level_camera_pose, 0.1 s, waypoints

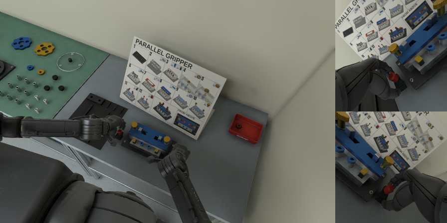R 76 826 318, 0 100 0, 39 0 92, 37, tips 13 15 104, 20 64 105, 5 65 105, -8 34 55, -18 33 50. L -159 828 427, 0 100 0, -45 0 -89, 36, tips 13 -16 105, 20 -64 105, 5 -64 106, -9 -34 55, -18 -33 50. Base. Camera 876, 5 84 54, 100 -6 0
R519707329500600500539500592037t500500500i500500500m500500500r500500500l500500500 L460707357500600500455500411036t500500500i500500500m500500500r500500500l500500500 B500500500

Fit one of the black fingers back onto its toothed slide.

R519712330500600501541499591028t500504500i500497500m500497500 L460712357500600501458501409034i500503500m500503500
